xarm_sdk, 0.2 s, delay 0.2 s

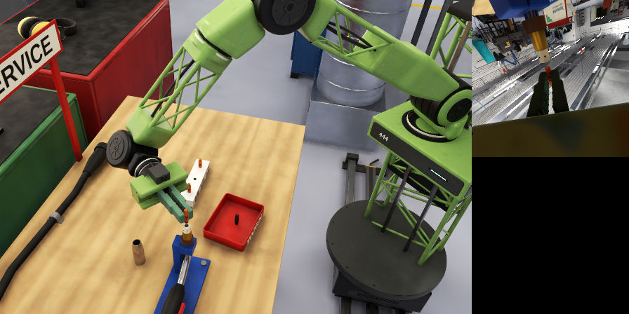R 942 39 196, -5 100 0, -100 -5 -1, 8. Camera 1187 523 841, -44 -61 -66, -83 56 4
arm.set_servo_cartesian([942.5, 38.9, 196.3, -124.3, 89.6, -31.5])
arm.set_gripper_position(66)

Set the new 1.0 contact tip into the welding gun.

arm.set_servo_cartesian([942.4, 39.0, 191.1, -135.2, 89.6, -42.4])
arm.set_gripper_position(0)
